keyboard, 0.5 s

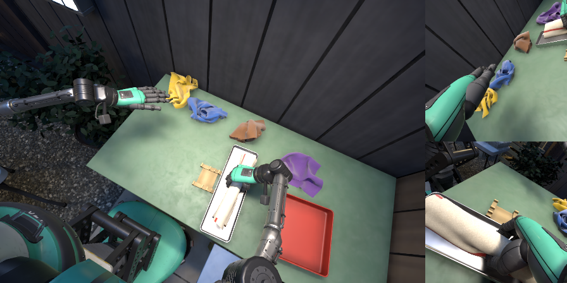R 129 769 165, -7 98 -21, -92 1 40, 20, tips 18 27 124, 21 65 125, 4 58 124, -12 57 122, -29 63 110. L -226 642 424, 16 99 7, -87 17 -47, 30, tips 56 -104 74, 27 -143 97, 4 -154 102, -17 -145 97, -40 -123 85. Base. Camera 1560, 5 90 43, 100 -5 0

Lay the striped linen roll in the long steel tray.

R> a6 f6 w3 x15 L> x1
